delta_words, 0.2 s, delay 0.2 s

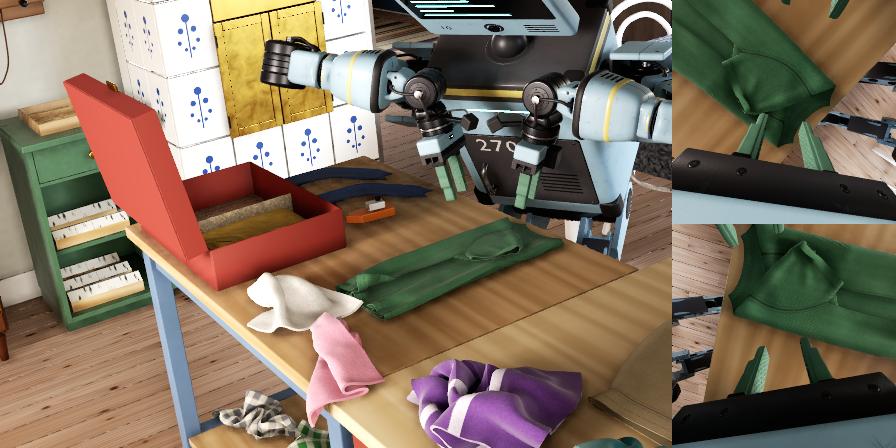R 159 688 1801, 20 97 -12, -51 0 -86, 42. L 284 691 1730, -20 97 12, 50 0 86, 42. Base. Camera 791, -4 38 93, 99 11 0

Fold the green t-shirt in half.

R right 1 near 1 tipaway 0 L right 1 near 1 tipaway 0 B489557425
